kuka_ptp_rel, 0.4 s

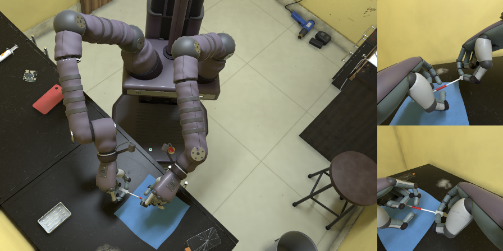R joints 34 30 33 96 133 -16 -128, 691 -184 62, 19 48 -86, 93 -36 0, 1, tips 17 29 122, 17 52 123, 7 38 65, -9 37 57, -23 35 52. L joints 124 -67 112 84 122 52 -74, 710 -125 55, 18 -58 -79, -85 30 -42, 8, tips 16 -23 123, 17 -55 122, 7 -37 67, -9 -35 59, -23 -34 54. Torso joints 436. Camera 1081 -174 1282, -47 16 -87, 4 99 16

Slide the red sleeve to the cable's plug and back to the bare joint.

R: PTP_REL {A1 -0.16, A2 0.02, A3 -0.05, A4 -0.10, A5 -0.02, A6 -0.08, A7 0.08}
R: GRIP(0.0)
L: PTP_REL {A1 -4.62, A2 6.85, A3 -3.30, A4 6.99, A5 -4.97, A6 1.65, A7 0.12}
L: GRIP(26.8)
L: SET_thumb({thumb_x -0.7, thumb_y 3.9, thumb_z -1.8})
L: SET_index({index_x -0.3, index_y -6.1, index_z 0.3})
L: SET_middle({middle_x 0.0, middle_y 1.1, middle_z 9.0})
L: SET_ring({ring_x 0.1, ring_y 2.4, ring_z 7.2})
L: SET_little({little_x 0.8, little_y 1.7, little_z 5.7})
